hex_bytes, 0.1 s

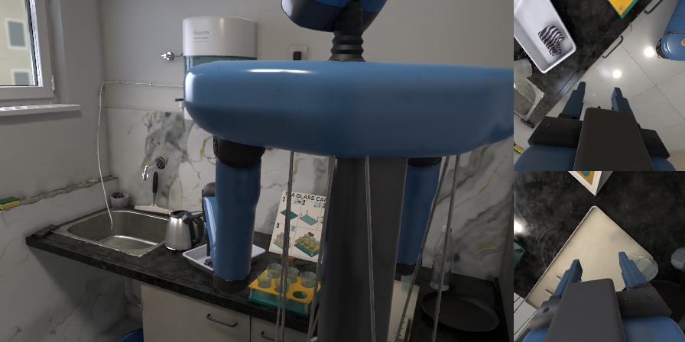R 501 682 1401, -12 96 27, 92 0 40, 70. L -147 585 1284, -8 95 29, 9 29 -95, 50. Base. Camera 810, 0 23 97, 100 -2 0

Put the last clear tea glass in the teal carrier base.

7899107E87F88357FB41580080080080080080077A800800800
